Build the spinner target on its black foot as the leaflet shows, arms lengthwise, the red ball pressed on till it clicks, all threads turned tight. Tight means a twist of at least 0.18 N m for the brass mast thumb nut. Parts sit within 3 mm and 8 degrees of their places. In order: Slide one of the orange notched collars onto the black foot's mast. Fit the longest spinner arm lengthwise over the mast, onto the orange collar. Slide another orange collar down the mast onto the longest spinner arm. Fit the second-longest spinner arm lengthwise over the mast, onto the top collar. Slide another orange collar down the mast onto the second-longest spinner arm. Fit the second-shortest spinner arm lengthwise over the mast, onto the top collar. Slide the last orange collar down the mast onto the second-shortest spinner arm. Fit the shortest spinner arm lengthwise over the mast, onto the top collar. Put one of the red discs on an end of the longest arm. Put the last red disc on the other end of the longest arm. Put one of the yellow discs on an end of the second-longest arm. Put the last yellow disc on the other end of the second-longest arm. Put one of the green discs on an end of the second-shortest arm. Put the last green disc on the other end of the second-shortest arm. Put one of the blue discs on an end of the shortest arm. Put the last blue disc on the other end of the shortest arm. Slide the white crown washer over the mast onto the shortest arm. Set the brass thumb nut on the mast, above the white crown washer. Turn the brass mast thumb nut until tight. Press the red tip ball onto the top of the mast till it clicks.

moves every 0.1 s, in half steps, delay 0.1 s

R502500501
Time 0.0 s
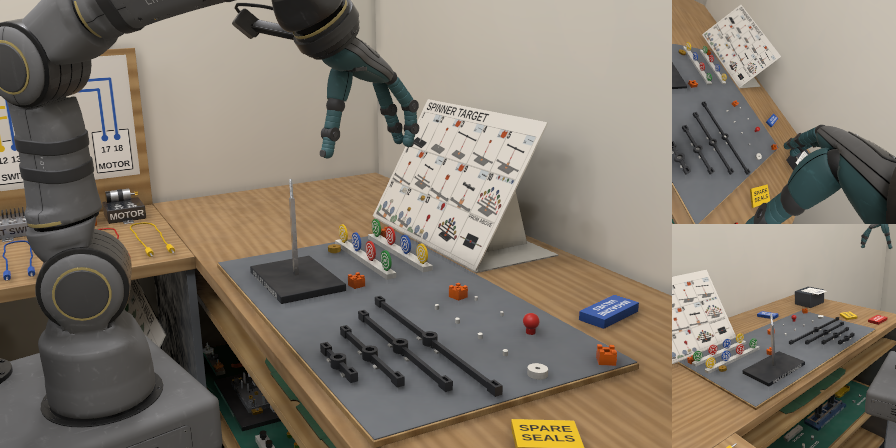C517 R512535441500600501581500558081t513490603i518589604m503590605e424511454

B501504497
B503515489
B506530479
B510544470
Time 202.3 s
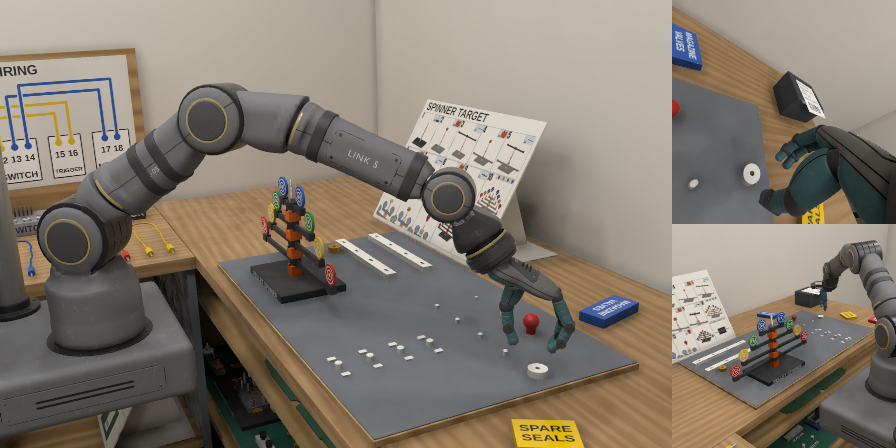C517 R564605464500600500593500464035t513515604i520563605m506563605e466534489

R500486500
R500494500
R500506500
R500510500
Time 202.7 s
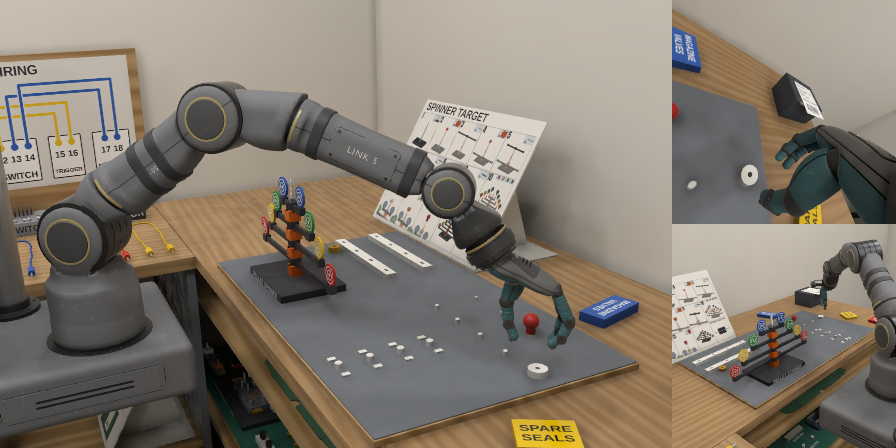C517 R564604464500600500593500464035t513515604i520563605m506563605e466534489

R500506500
hold
hold
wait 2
R500492500
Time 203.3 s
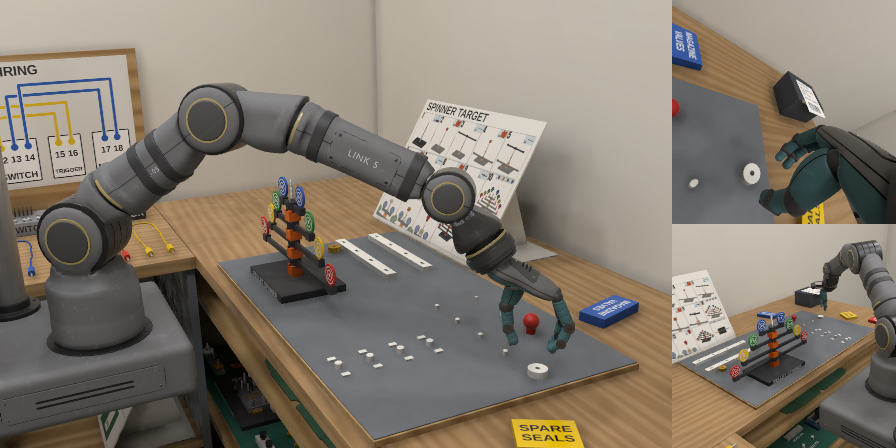C517 R564605464500600500593500464035t513515604i520563605m506563605e466534489

R500486500
R502494500
R500506500
R500510500
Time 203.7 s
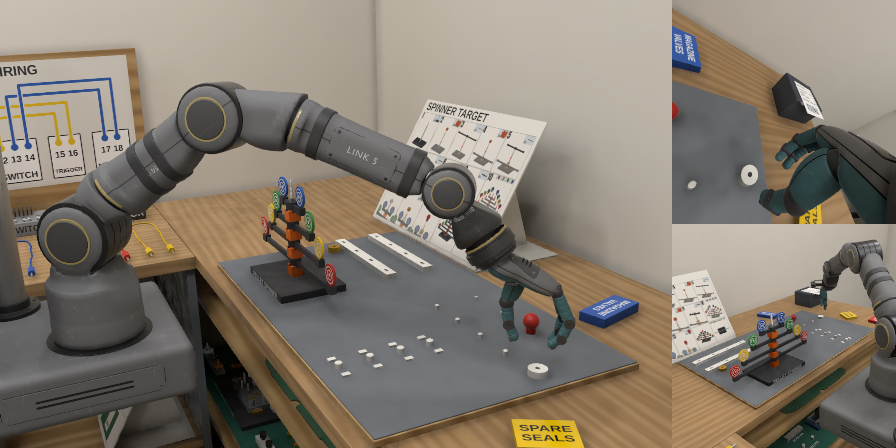C517 R564604464500600500593500464035t513515604i520563605m506563605e466534489

hold
hold
hold
R500492500
R500488500
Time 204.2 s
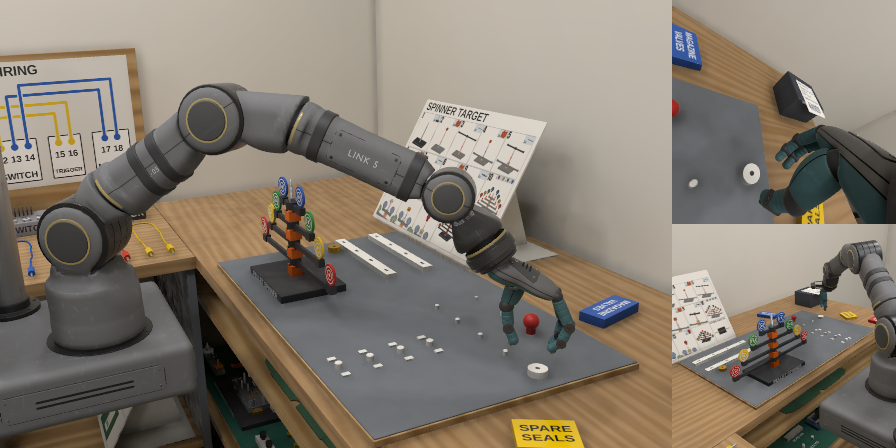C517 R564605464500600500593500464035t513515604i520563605m506563605e466534489

R500494500
R500506500
R500510500
hold
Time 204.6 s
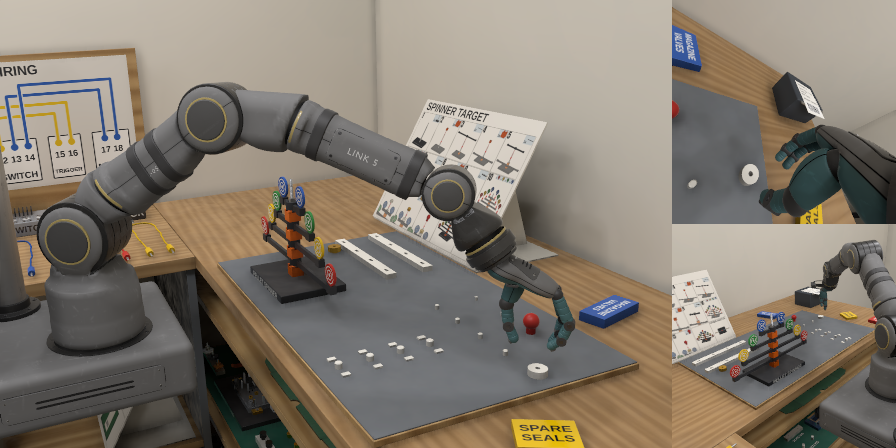C517 R564604463500600500593500464035t513515604i520563605m506563605e466534489

hold
hold
R500492502
R500486502
R500494502
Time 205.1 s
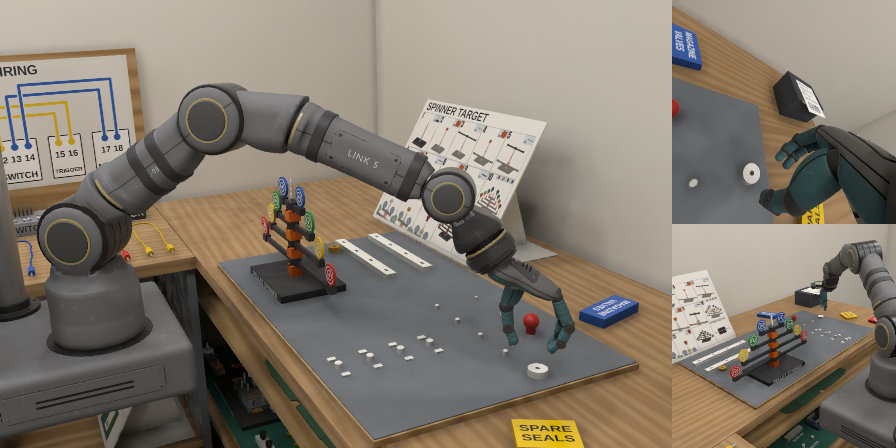C517 R564605464500600500593500464035t513515604i520563605m506563605e466534489

R500506500
R500510500
hold
hold
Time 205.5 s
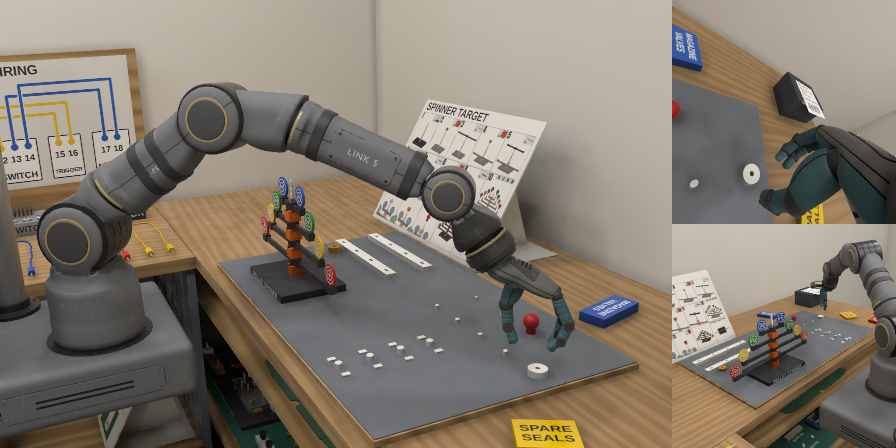C517 R564605464500600500593500464035t513515604i520563605m506563605e466534489

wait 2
R508514503
R514530505
R515544508
R513546509
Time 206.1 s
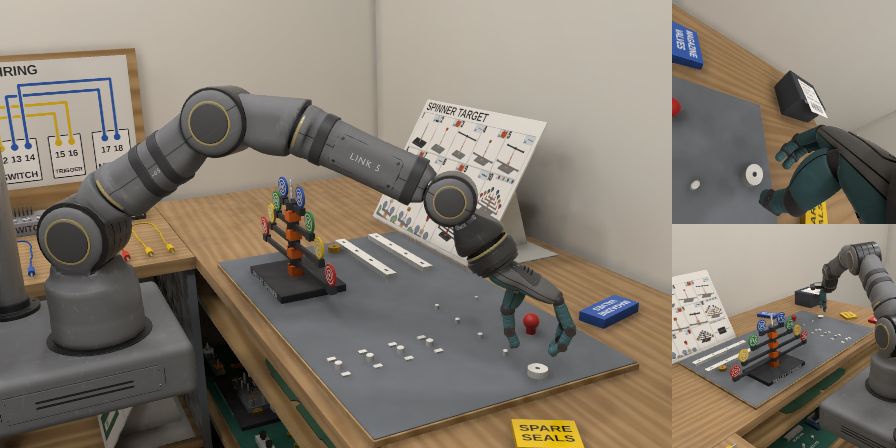C517 R565607464500600500593500464035t513515604i520563605m506563605e467536489

R509540509
R507532509
R503520506
hold
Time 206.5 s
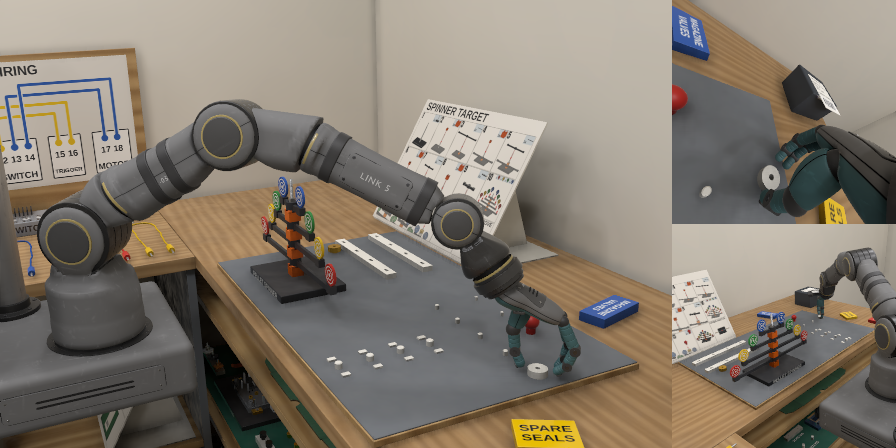C517 R567615466500600500593500464035t513515604i520563605m506563605e470540490

hold
hold
Rt500505500i500495500m500495500
hold
Rm500495500
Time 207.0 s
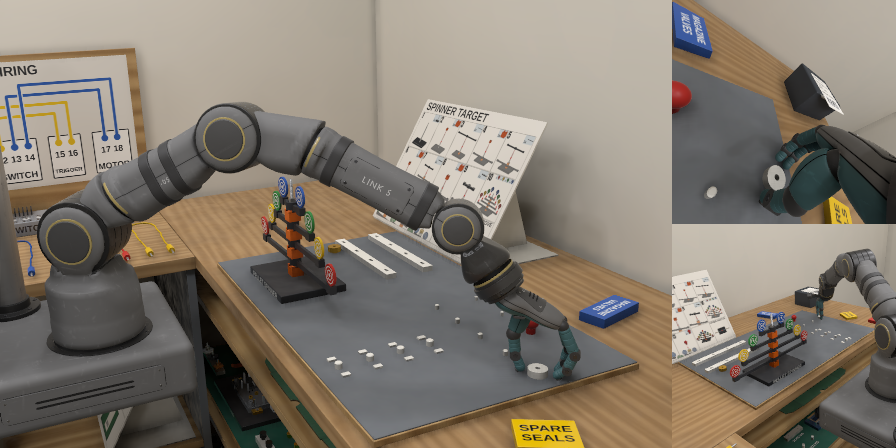C517 R567616466500600500593500464034t513516604i520562605m506562605e470541490

Rt500504500i500496500m500495500
Ri500496500m500495500
Rt500503500i500496500m500495500
Rt500501500i500495500m500499500
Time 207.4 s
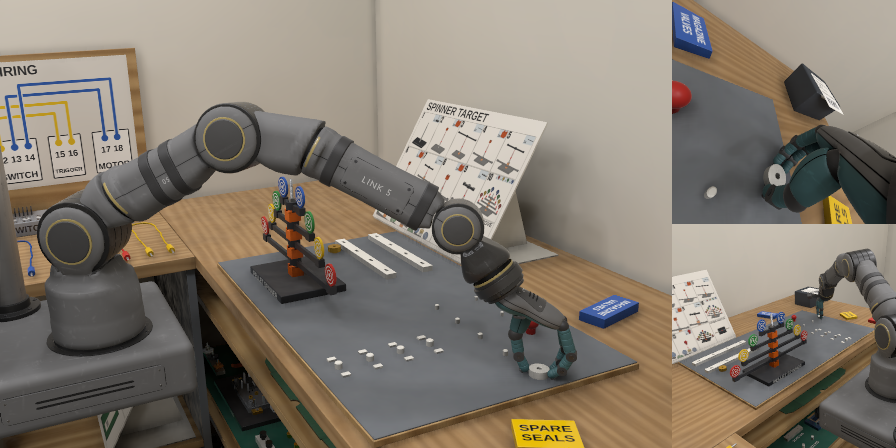C517 R567616466500600500593500464022t513521604i520557605m506556605e470541490

Rt500499500i500495500m500501500
Ri500497500
Rt500506499i499499499m500496499
Rt501512498i499499499m500494498
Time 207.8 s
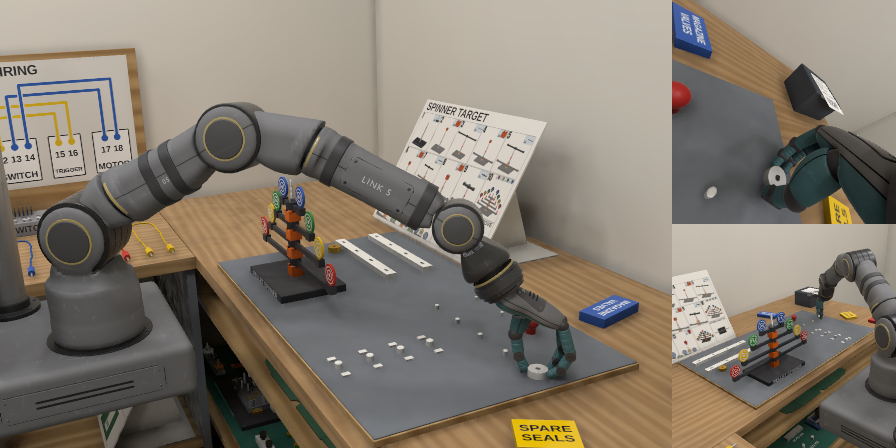C517 R567616466500600500593500464021t513520604i520552605m506556605e470541490

Rt501508499m500496499
R500488500
R498468500t500508498i500497499m499495498
R486448515500496500500t500509498
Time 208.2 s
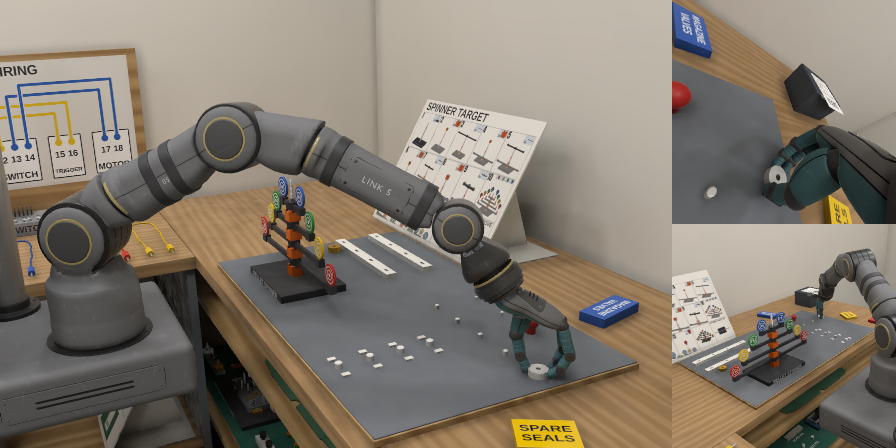C517 R567615466500600500593500464019t513523605i520553605m506555605e470540490

R464438539500490500500t500510497i500496499m500494498
R443438565500484500500
R428440579500482500500t500511497i499495499m500493498
R421442589500478500500t500512497m499492498
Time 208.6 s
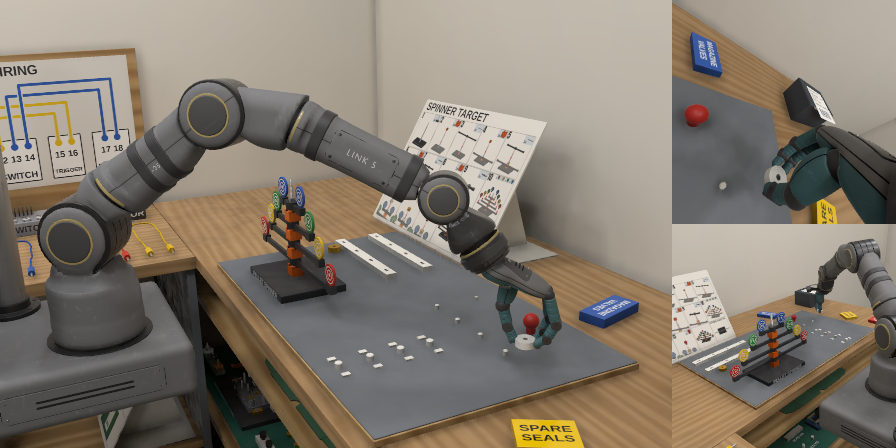C517 R562606472500600500595500468018t513523604i520553605m506555605e464531492

R417442590500478502500t500513497i499494499m499491497
R417444590500476502500
R417444590500478502500i499495498
R419444590500478502500m500492497
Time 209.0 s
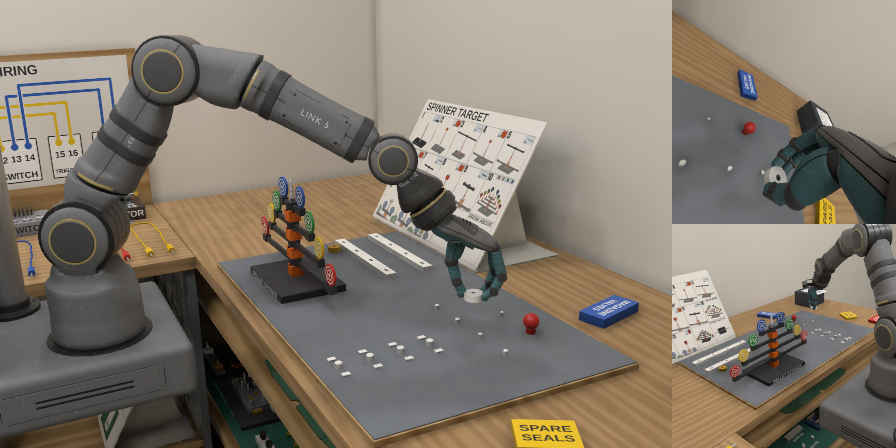C517 R547595488501600500598499481017t513523604i520552605m505554606e449517497

R419444590500478502500
R419444590500476502500
R419444588500476502500
R419444590502478502500
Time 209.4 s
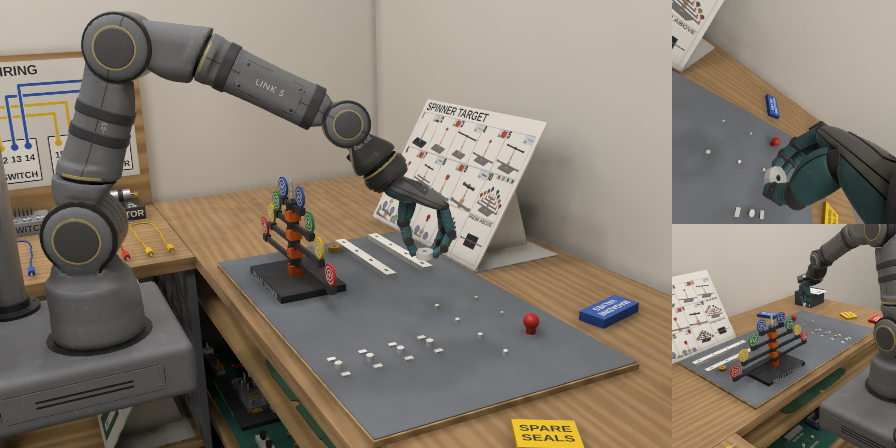C517 R532585504501600499600499495017t513523605i520552605m505554606e432510499

R419444590502478502500
R419444590500478502500
R417444590500476502500
R417448590500478502500
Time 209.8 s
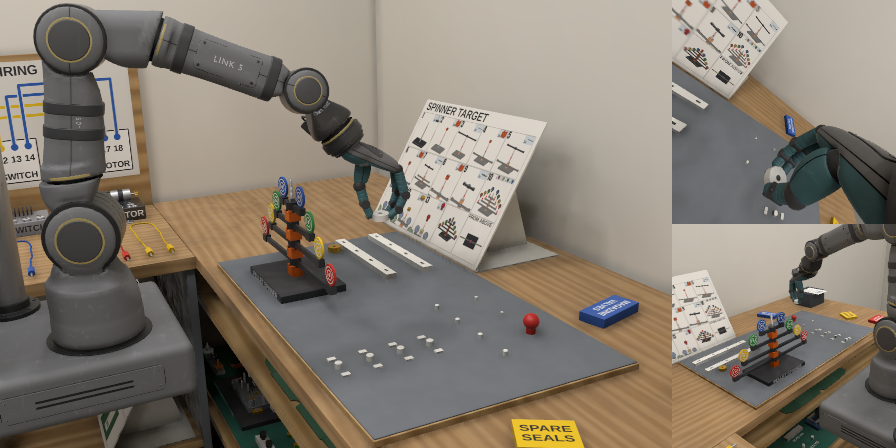C517 R517575521501600500600499510017t513523605i520552605m505554606e417508499

R417452592500476502500
R416458594500476502500
R414466596500476502500
R414476596500478502500
